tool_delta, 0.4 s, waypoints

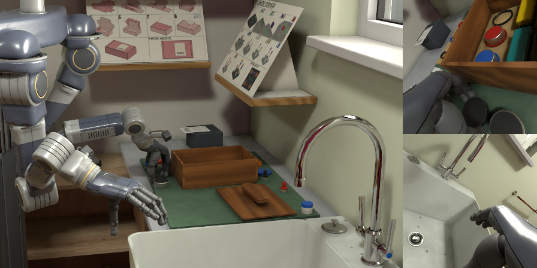R -132 566 1311, 34 94 -6, 93 -34 -14, 96, tips 15 -12 123, 21 106 124, 4 106 125, -13 107 122, -28 104 102. L -132 693 1994, 0 100 1, -49 1 -87, 49, tips 15 -12 124, 24 -76 125, 6 -76 126, -10 -40 65, -21 -39 59. Base. Camera 1557, 0 27 96, 100 -1 0

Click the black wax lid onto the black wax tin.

R500500500 L500500467500500501485t500496500i500501500m500500500r500500499l500500498 B500500500
